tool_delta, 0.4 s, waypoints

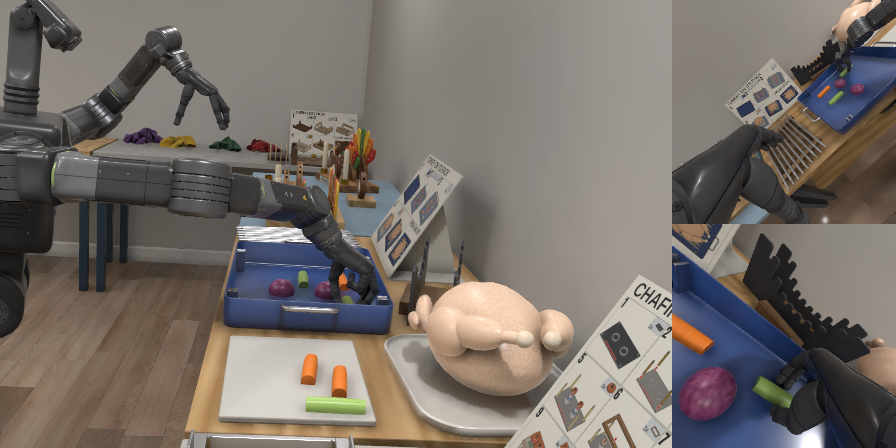R 67 468 1419, -1 100 0, 100 1 8, 28, tips 14 25 124, 24 68 125, 6 68 125, -10 42 57, -22 41 52. L -332 166 1842, 0 100 0, -100 0 9, 96, tips 15 12 123, 21 -106 124, 4 -106 125, -13 -107 122, -28 -104 102. Base. Camera 1349, 2 21 98, 100 -8 0

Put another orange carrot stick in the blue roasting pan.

R500500496499500500507t501497500i500503500m500504500r500497507l501498507 L500500500500500500500
